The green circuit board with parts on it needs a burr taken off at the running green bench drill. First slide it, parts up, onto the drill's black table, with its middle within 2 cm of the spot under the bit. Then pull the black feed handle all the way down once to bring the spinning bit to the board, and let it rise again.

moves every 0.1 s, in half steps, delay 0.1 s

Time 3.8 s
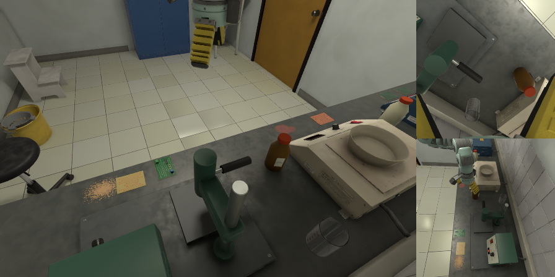C545 R505544358500600499527501596087e534498386

hold
hold
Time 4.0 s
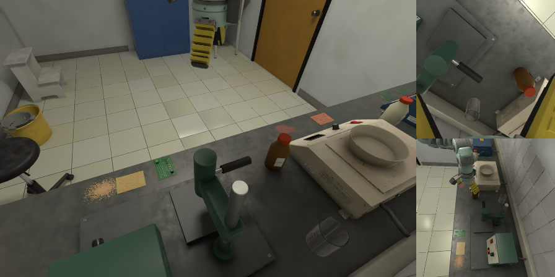C545 R505544358500600499527501596087e534498386

hold
hold
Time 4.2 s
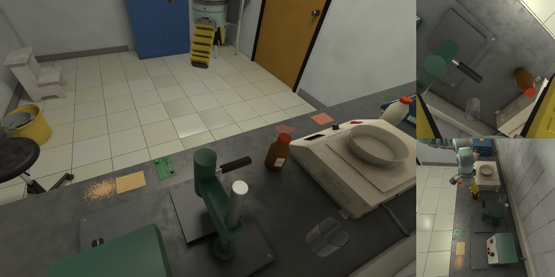C545 R505544358500600499527501596087e534498386

hold
hold
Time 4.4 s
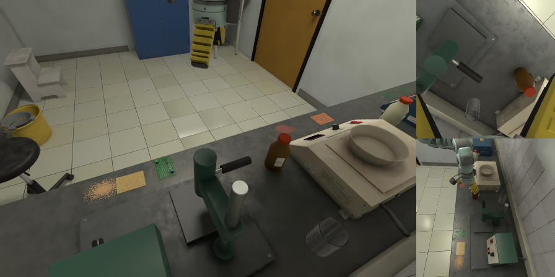C545 R505544358500600499527501596087e534498386

hold
hold
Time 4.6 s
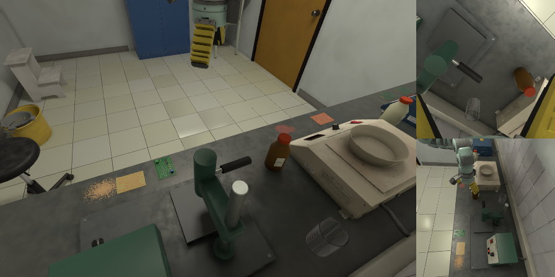C545 R505544358500600499527501596087e534498386

hold
hold
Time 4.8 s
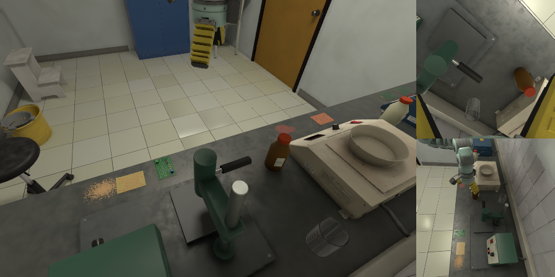C545 R505544358500600499527501596087e534498386

hold
hold
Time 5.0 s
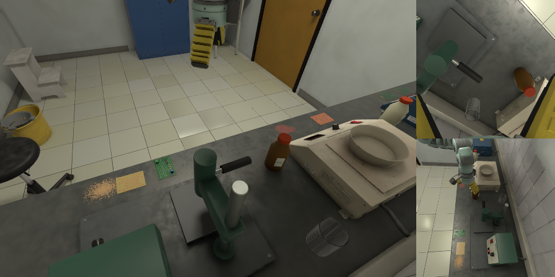C545 R505544358500600499527501596087e534498386

hold
hold
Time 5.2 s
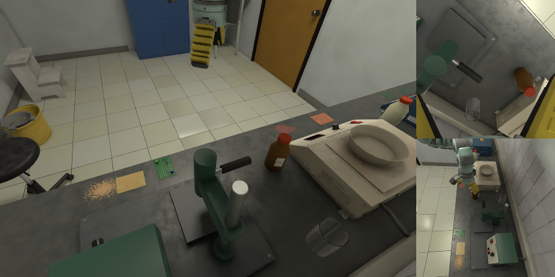C545 R505544358500600499527501596087e534498386

hold
hold
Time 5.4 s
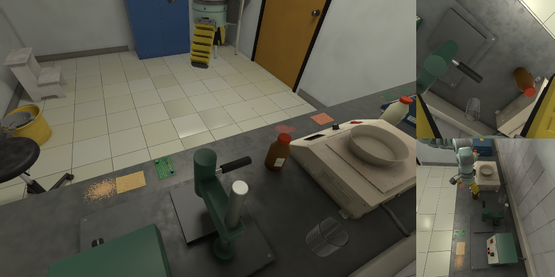C545 R505544358500600499527501596087e534498386

hold
hold
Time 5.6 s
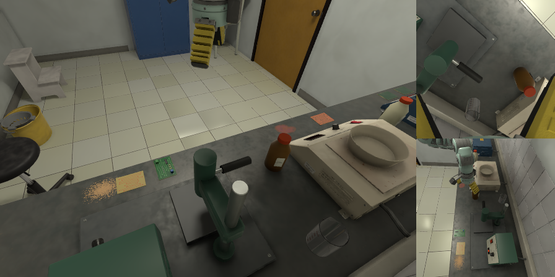C545 R505544358500600499527501596087e534498386

hold
hold
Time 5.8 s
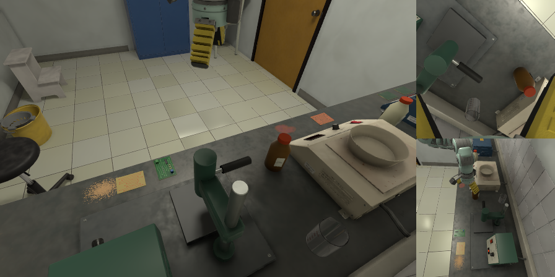C545 R505544358500600499527501596087e534498386

hold
hold
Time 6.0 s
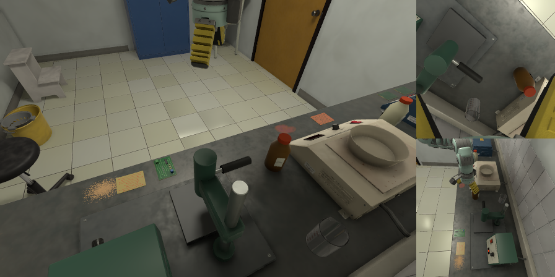C545 R505544358500600499527501596087e534498386

hold
hold
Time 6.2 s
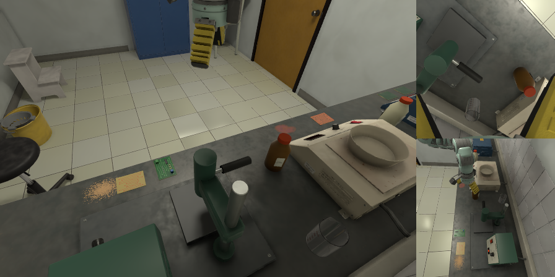C545 R505544358500600499527501596087e534498386

hold
hold
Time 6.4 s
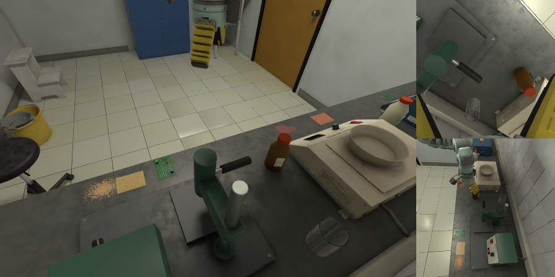C545 R505544358500600499527501596087e534498386

hold
R500500500500500500460
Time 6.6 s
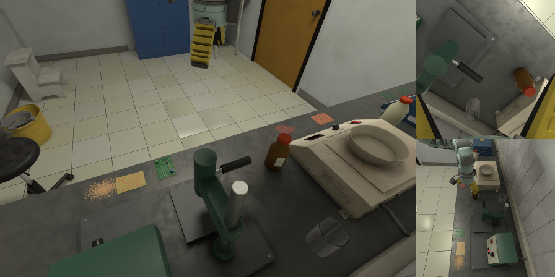C545 R505544358500600499527501596087e534498386

R496504499498496502460
R490510500494490503460
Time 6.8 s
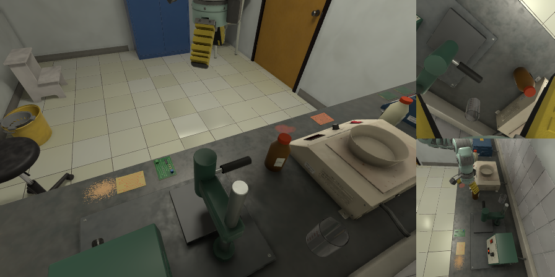C545 R505544358500600499526501596087e534498386

R482516500489482506500
R474520501486476511460
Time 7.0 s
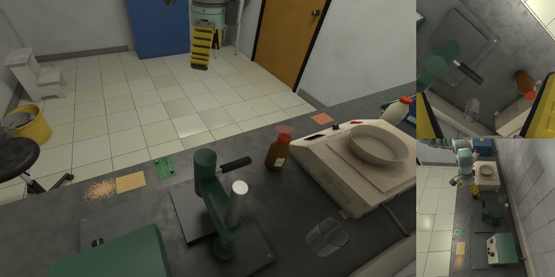C545 R504545358499600497522504597081e534498387

R471524499484470513460
R472528501484466511460e494552522
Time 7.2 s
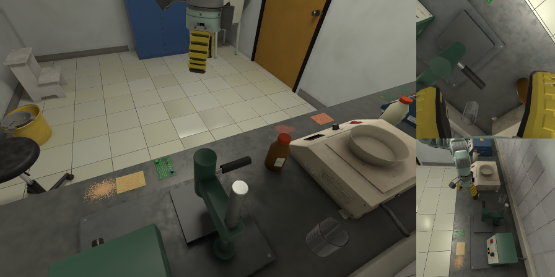C545 R500548358494599489509512599062e534501389

R471528506484466511463
R469524506483464516500
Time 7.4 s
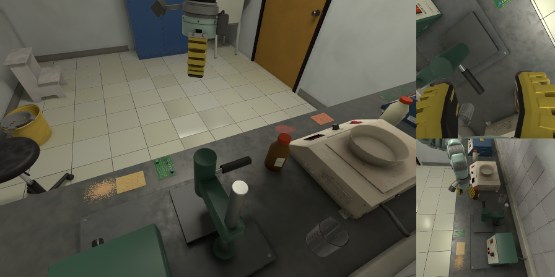C545 R497551359492598482496517598045e533507392

R471526510484466513500
R474528511488466513500
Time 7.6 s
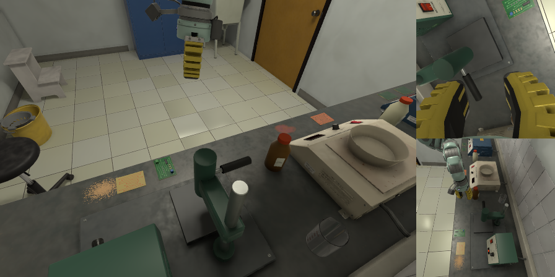C545 R494554359490596475482523596028e533510395

R474526513488466513500
R477526517488464513500
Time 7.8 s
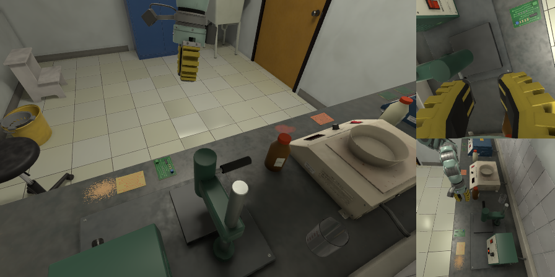C545 R491557361489595470469526592026e532513397

R475526517489464514500
R477524517491466514500
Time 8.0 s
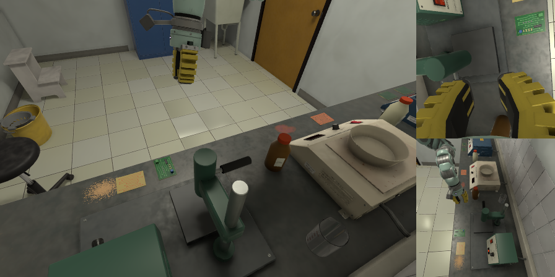C545 R488560362489593464456528585026e530516400

R479524518490466512500
R477522517490464512500
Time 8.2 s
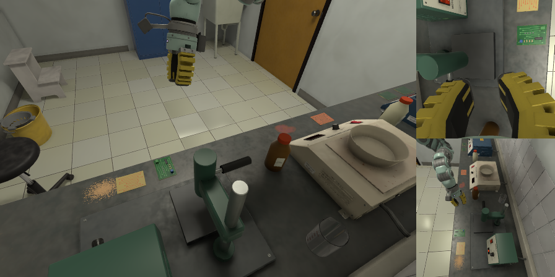C545 R486563364489591459444528578026e528519403

R473518518491464514500
R475516517492464512500
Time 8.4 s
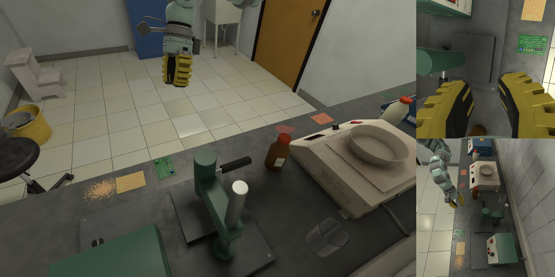C545 R483564366490589456435528571026e527521404

R473514519492464512500
R471512518492462512500
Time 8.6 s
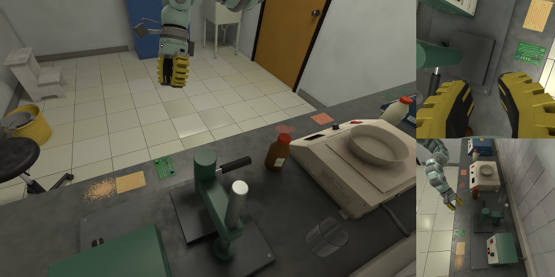C545 R480566368493587451423526558026e522524408

R471508520494462511500
R469504518494464509500
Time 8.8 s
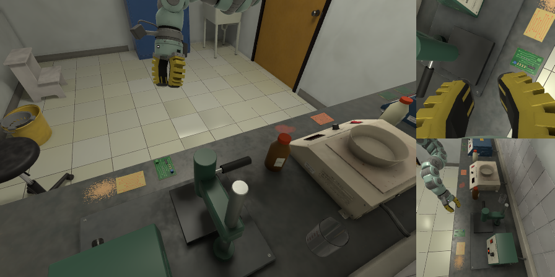C545 R477567370496585448414524545026e517526411

R469502518492464510500
R469500518494464509500
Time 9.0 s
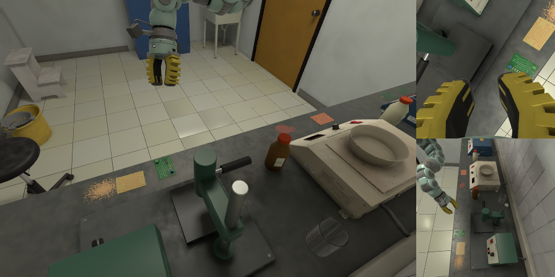C545 R473568372500584445408522533026e512528414

R469498518496462509500
R465492519496462509500
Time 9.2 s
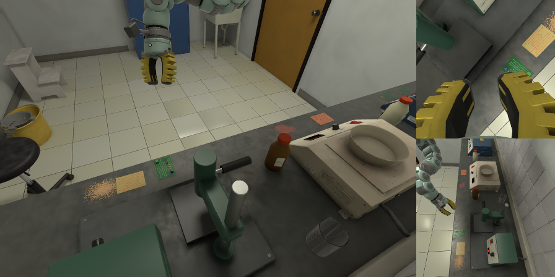C545 R471568374504583445405520522026e509528415

R463492521496464509500
R467492519496464509500
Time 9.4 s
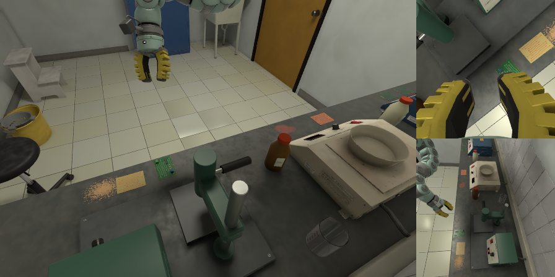C545 R466567376510582444401516505026e500528418

R463490519496462511500
R465490519496462509500
